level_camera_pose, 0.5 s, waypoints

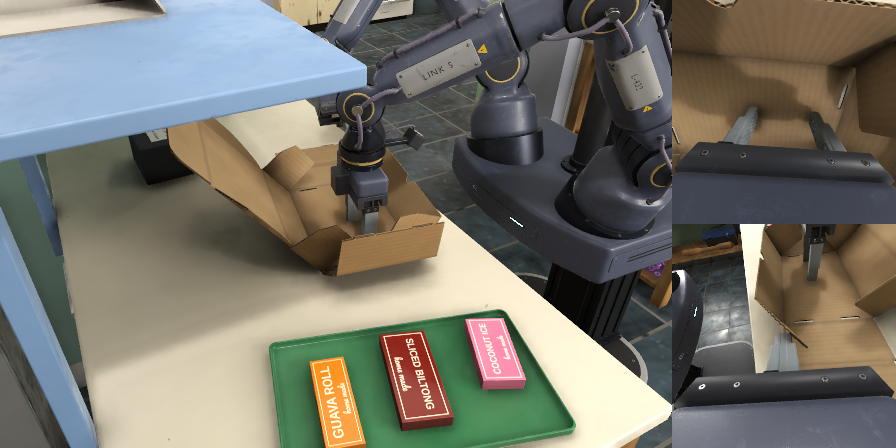R 38 502 965, 24 53 -81, -96 0 -29, 0. L 34 527 735, 0 100 0, 28 0 -96, 70. Base. Camera 542, -1 58 82, 100 1 0
R509626491524553419404500471000 L509632434500600500528500404070 B500500500

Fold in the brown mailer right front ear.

R505622476524553419404500472000 L509634434500600500528500404070
